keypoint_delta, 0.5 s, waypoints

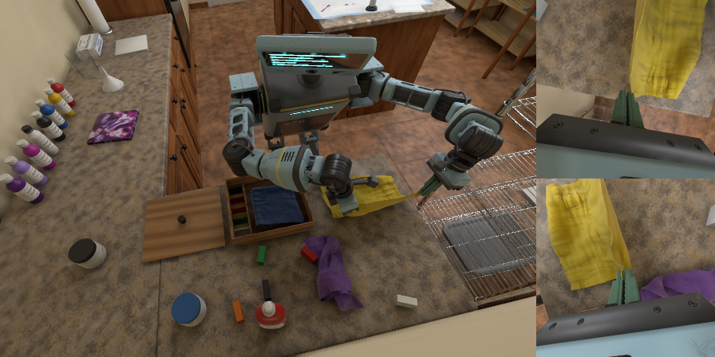R 213 724 382, 33 94 -1, 18 -8 -98, 2. L 468 723 438, -30 94 -13, -18 8 98, 2. Base. Camera 1763, -4 82 57, 100 5 0

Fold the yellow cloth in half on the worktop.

R509521474493504495491504504 L501521473508502496506503504 B500500500
